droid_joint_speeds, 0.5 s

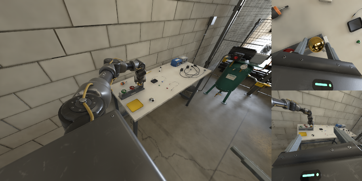R joints 89 54 -94 144 0 -18 -117, 414 -43 406, 31 95 -7, 88 -26 40, 110. L joints 78 60 -93 62 -59 -24 -35, 588 681 88, 29 41 -87, 83 -56 1, 62. Torso joints 778. Camera 99 69 662, 44 61 -66, 81 -58 0

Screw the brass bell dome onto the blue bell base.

[0.01, -0.01, 0.00, 0.01, 0.00, -0.02, 0.00, 0.00, -0.01, -0.13, 0.06, -0.21, -0.16, -0.07, 0.28, 0.54, 0.000]
